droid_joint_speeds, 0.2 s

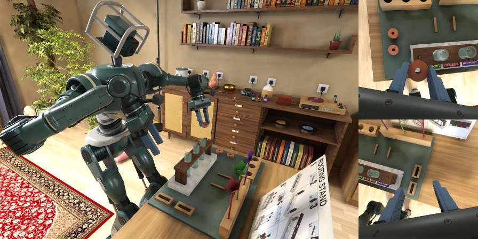R joints 77 67 -51 113 -93 90 17, 471 -281 293, 41 22 -88, 47 -88 0, 54. L joints 78 46 -69 124 -111 92 56, 444 137 205, 39 -12 -92, -30 -95 0, 35. Torso joints 366. Base. Camera 805 -710 616, -47 79 -40, 85 52 2

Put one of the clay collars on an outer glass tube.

[0.00, 0.00, 0.00, 0.00, 0.00, 0.00, 0.00, 0.51, 0.16, -0.71, -0.20, -0.34, -0.09, 0.03, 0.19, 1.00, -0.001, 0.000, 0.000, 0.00]
